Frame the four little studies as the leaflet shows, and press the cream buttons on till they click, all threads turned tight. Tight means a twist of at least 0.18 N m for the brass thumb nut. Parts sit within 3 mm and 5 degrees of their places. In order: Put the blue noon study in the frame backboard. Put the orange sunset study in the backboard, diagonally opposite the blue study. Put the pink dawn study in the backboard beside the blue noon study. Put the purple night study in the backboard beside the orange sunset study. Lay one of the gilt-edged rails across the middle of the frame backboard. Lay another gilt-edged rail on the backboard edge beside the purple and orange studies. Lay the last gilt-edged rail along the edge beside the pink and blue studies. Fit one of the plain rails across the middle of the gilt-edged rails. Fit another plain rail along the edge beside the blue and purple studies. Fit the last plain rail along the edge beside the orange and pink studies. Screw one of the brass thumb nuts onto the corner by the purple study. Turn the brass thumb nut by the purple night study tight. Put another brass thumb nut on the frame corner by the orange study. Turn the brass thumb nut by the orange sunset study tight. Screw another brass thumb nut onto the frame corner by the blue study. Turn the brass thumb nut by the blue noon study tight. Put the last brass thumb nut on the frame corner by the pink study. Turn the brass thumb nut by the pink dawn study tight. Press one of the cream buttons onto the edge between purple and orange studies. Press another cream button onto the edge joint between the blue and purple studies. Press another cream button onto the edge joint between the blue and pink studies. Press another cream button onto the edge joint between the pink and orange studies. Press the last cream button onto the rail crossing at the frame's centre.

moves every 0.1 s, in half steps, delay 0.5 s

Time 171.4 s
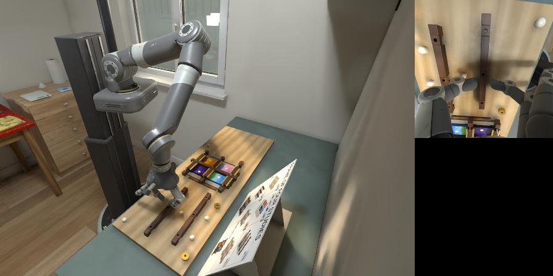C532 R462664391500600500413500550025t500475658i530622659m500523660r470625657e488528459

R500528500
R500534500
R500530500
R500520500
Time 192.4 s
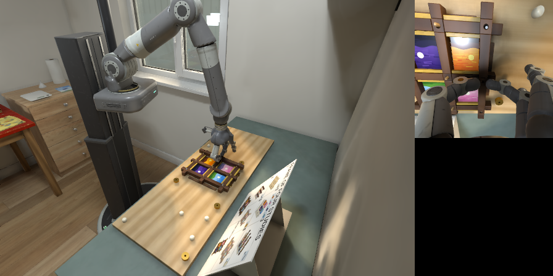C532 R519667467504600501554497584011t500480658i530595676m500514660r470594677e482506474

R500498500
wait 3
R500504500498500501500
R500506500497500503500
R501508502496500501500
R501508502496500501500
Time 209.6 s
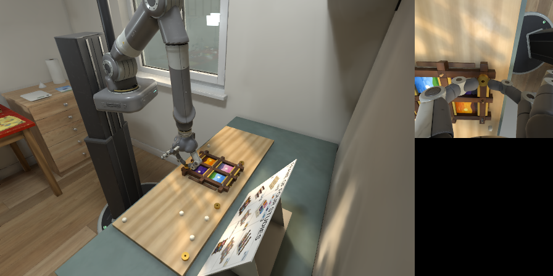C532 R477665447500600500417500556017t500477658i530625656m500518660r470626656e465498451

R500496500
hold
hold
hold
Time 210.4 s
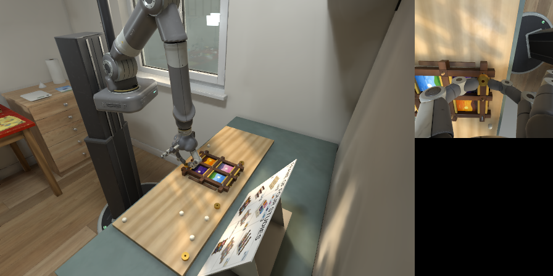C532 R477663447500600500417500556017t500477658i530625656m500518660r470626656e463496450

R500512500
R500508500
R500508500
hold
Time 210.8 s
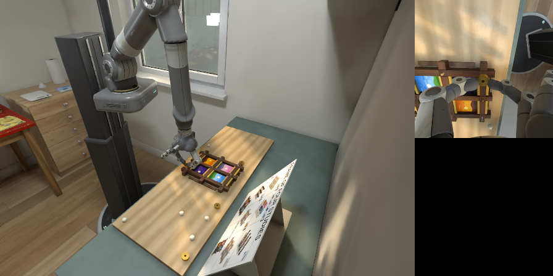C532 R477664447500600500417500556017t500477658i530625656m500518660r470626656e463496450

hold
R502506499
hold
R503506500
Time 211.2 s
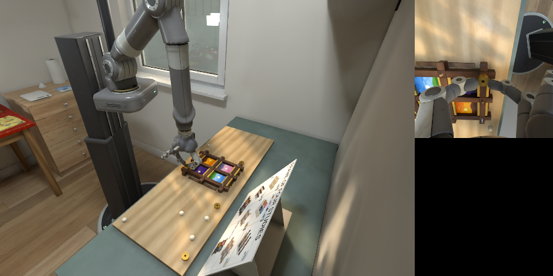C532 R477665447500600500417500556017t500477658i530625656m500518660r470626656e465498451

R501506502
R500506503
R498506504
R496506501
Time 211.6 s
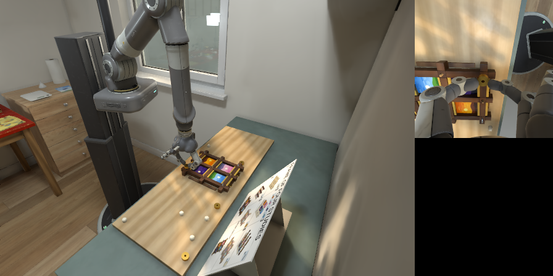C532 R477665447500600500417500556017t500477658i530625656m500518660r470626656e465498451

R496506498
R497506497
R500506497
hold
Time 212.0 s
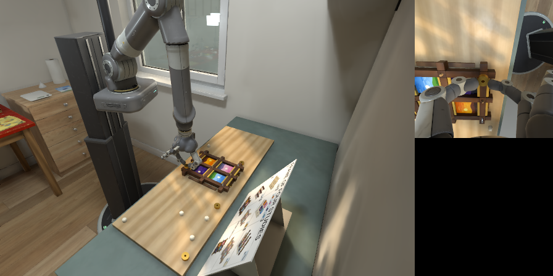C532 R477665447500600500417500556017t500477658i530625656m500518660r470626656e465498451

R503506497
R502506499
R500506500
hold
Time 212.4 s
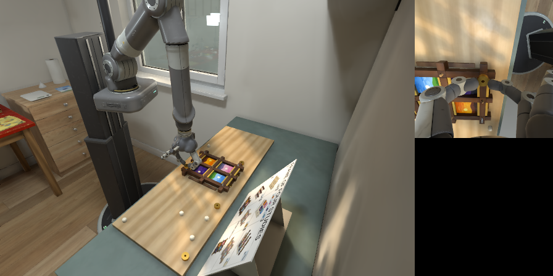C532 R477665447500600500417500555017t500477658i530625656m500518660r470626656e465498451

R500506500
hold
hold
R500502500
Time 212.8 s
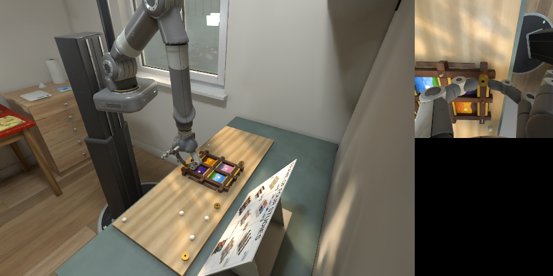C532 R477665447500600500417500556017t500477658i530625656m500518660r470626656e465498451

R500496500
R500492500
R500490500
hold
R500498500
hold
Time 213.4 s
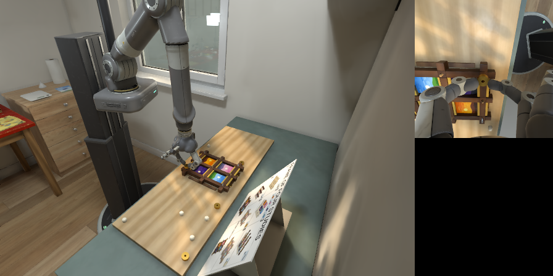C532 R477665447500600500417500556017t500477658i530625656m500518660r470626656e465498451

hold
hold
hold
R498502501
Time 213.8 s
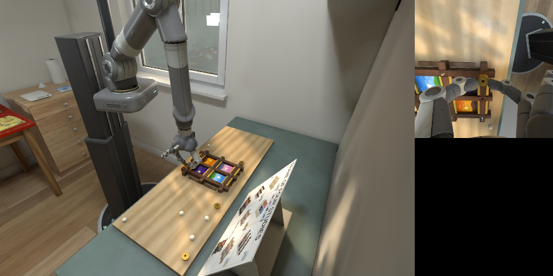C532 R477663446500600500417500556017t500477658i530625656m500518660r470626656e463496450

R498508501
R500512500
R500510500
R500508500
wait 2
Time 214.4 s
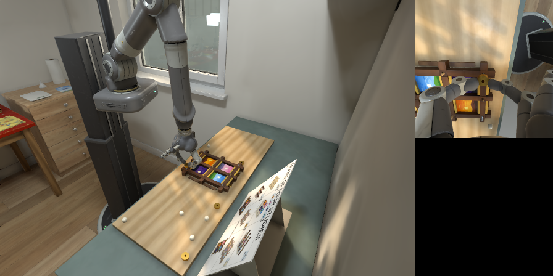C532 R477663447500600500417500556017t500477658i530625656m500518660r470626656e463496450

hold
R500502500
R500504500
R500506500
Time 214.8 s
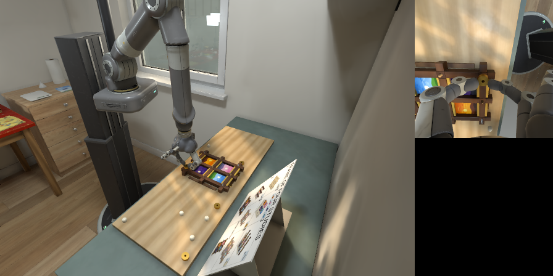C532 R476665447500600500417500556017t500477658i530625656m500518660r470626656e466498451

R500506500500504500500
R501504502500528500500
R503504500500556500500
R503504500500582500500
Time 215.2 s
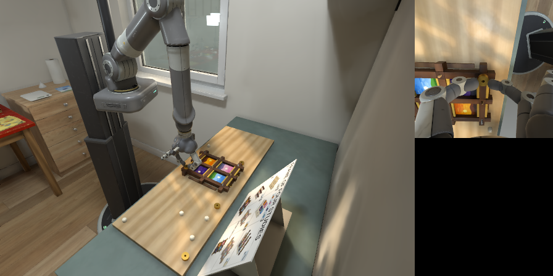C532 R477666447500600500417500556017t500478658i530625656m500518661r470626656e466499451

R503504500500600500500
R503504500500610500500
R503504500500610500500
R504504499500610500500
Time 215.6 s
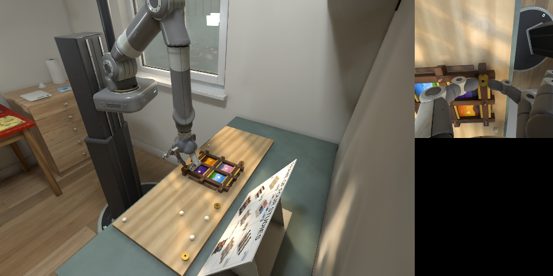C532 R477666447500600500426500567017t500478658i530625656m500518660r470626656e467499451

R504504499500610500500
R503504497500610500500
R503504497500610500500
R502504499500610500500
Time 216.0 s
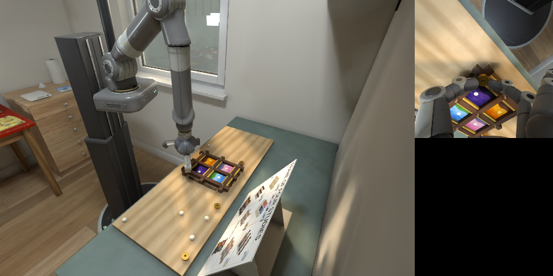C532 R477666447500600500492500600017t500477658i530625656m500518660r470626656e467499452

R502504499500610500500
R500504497500610500500
R500504497500610500500
R499504498500610500500
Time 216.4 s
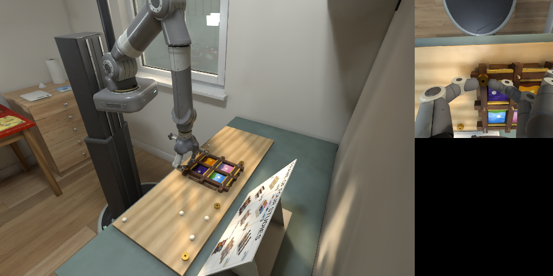C532 R477666446500600500569500573017t500477658i530625656m500518660r470626656e467499453

R499504498502610499500
R499504498502610499500
R500504500500610500500
R500504500500610500500e508504509
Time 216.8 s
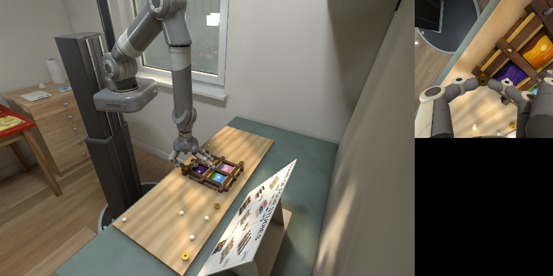C532 R477666446500600500600500498017t500477658i530625656m500518660r470626656e468499453

R498504501500610500500
R498504501500624500500
R498504501500628500500
R500504503500610500500e519506521
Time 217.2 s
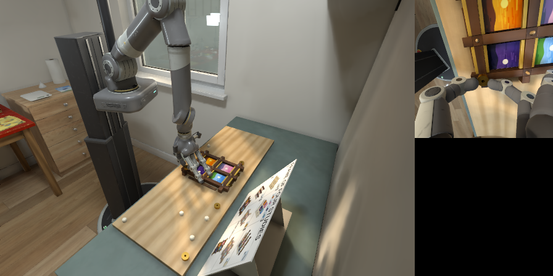C532 R477666446500600500565500424017t500477658i530625656m500518660r470626656e467499452

R500504503500598500500e530508540
R500504503500596500500e543514566
R501504502500596500500e546518579
R501504502500596500500
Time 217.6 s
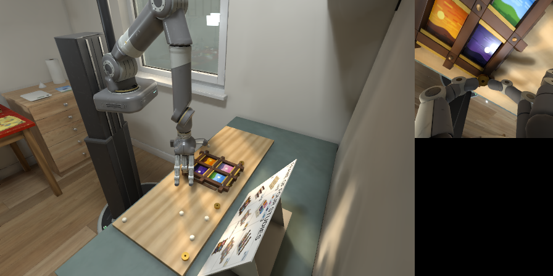C532 R476667446500600500488500401017t500477658i530625656m500518660r470626656e469499455

R503504503500594500500e514510522
R503504503500596500500
R503504503500596500500
R503504503500596500500
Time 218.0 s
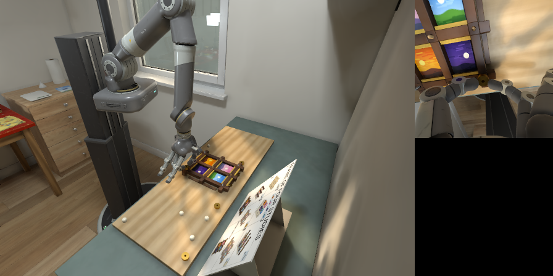C532 R476667446501600500423500436017t500477658i530625656m500518660r470626656e474500464

R504504502502594499500
R504504502502592499500e508508509
R504504502500588500500
R504504502501576502500
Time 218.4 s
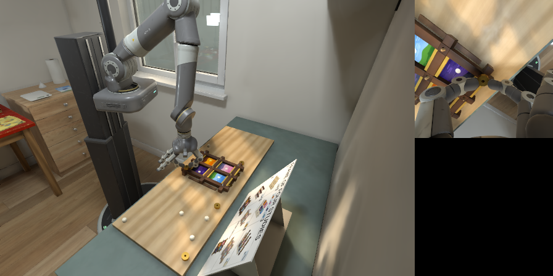C532 R476667446500600499400500503017t500477658i530625656m500518660r470626656e478502471

R503504500500556500500
R503504500500528500500
hold
hold
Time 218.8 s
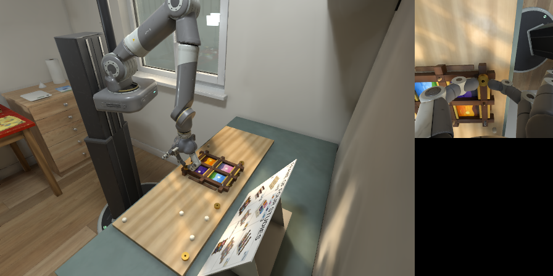C532 R476667447500600500426501567017t500477658i530625656m500518660r470626656e479502472

Rt500510495m500485493
Rt500504498i500501499m500494498
Rt500499500i500501500m500501500
Rt500498500m500502500
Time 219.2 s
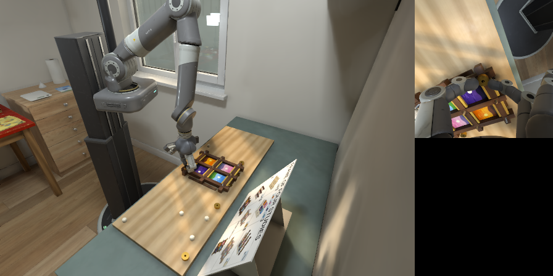C532 R477667447500600500453500588017t500477658i530625656m500518660r470626656e479502474

Rt500496500m500504500
hold
Rt500498500
Rt500501500i500499501
Rt500501500r500499501
hold
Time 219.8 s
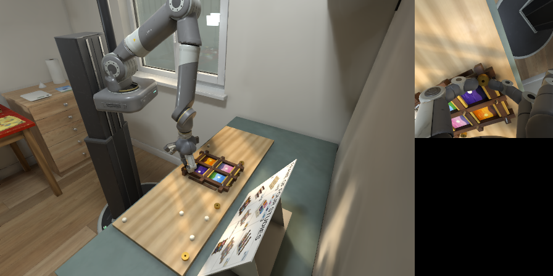C532 R477667447500600500452500588019t500477658i530626656m500519660r470626656e479503474

R500500500500498500500t500501500
R500500500500476500500
R500500500500448500500
R500500500500424500500
R500500500500412500500
R500500500500408500500
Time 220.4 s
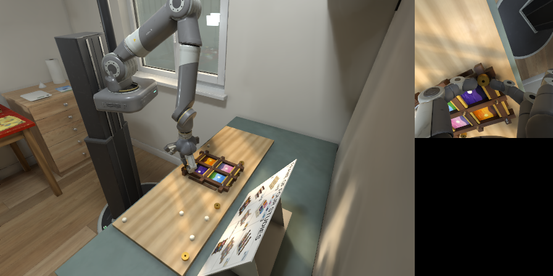C532 R477667447500600500452500588024t500475658i530625657m500522660r470625656e480503474

R500500500500404500500
R500500500500404500500
R500500500500406500500
R500500500500406500500
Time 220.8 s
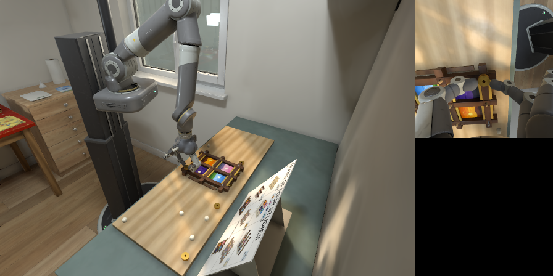C532 R477667447500600500419500559023t500476658i530625657m500522660r470625656e479503473

R500500500500406500500e491496484
R500500500500406500500
R499500498500404500500
R500500500500402500500e492498485
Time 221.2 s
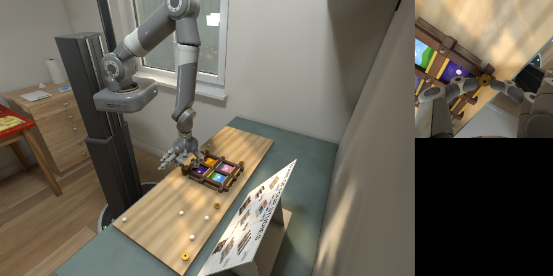C532 R477667447500600499400500490023t500476658i530625657m500522660r470625656e478502471

R501500502501402502500
R500498500501402502500
R500500500500400500500e485496474
R499500498502400499500
